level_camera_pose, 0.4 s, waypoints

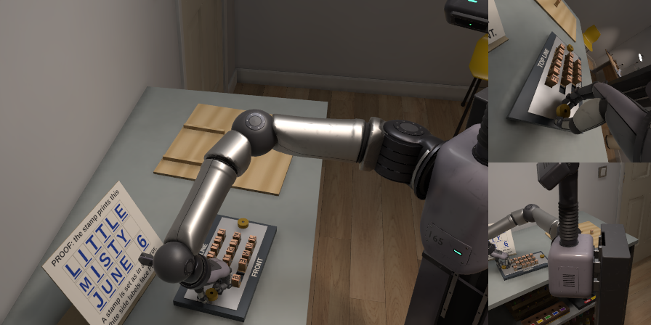R -64 897 748, 0 100 0, 67 0 75, 23, tips 13 20 105, 20 56 105, 6 55 106, -8 34 55. Base. Camera 935, 0 61 80, 100 0 0
R484724437500600500567500575023t500500500i500500500m500500500r500500500 B500500500

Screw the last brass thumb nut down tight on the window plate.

R483724437500600500600500495005t500509498i500498499m499495498r500500497
